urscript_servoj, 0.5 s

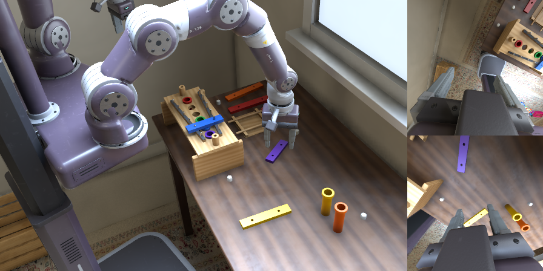R joints 15 47 23 85 1 25 -58, 469 -299 893, 0 1 -100, 66 -75 -1, 56. L joints 24 5 28 113 0 34 -24, 345 312 1063, 0 0 -100, 0 -100 0, 94. Torso joints 793. Base. Camera -196 -965 1743, 40 64 -65, 80 -60 -10
servoj([0.2692, 0.8286, 0.3940, 1.4913, 0.0192, 0.4277, -1.0036]) # right
rq_move(103) # right
servoj([0.4114, 0.0867, 0.4887, 1.9757, 0.0046, 0.5887, -0.4151]) # left
rq_move(0) # left
set_torso([0.793])
set_base([0.000, 0.000, 0.0000])

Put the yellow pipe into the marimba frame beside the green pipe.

servoj([0.5195, 1.0505, 0.2825, 1.2081, 0.0041, 0.5893, -1.2958]) # right
servoj([0.4103, 0.0870, 0.4887, 1.9754, 0.0026, 0.5888, -0.4124]) # left
set_base([0.000, 0.000, -0.0001])
